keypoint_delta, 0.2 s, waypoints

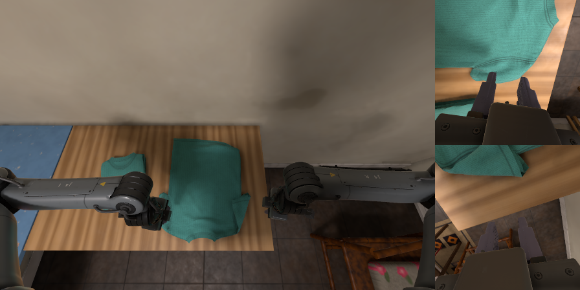R 198 686 50, 0 100 0, 16 0 99, 32. L -200 687 21, -1 100 -1, -17 -1 -99, 34. Base. Head 0 66. Camera 816, 0 91 41, 100 0 0

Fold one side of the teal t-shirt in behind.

R488499527492500499505501496 L529498499489500499505501495 B500500500 E497500
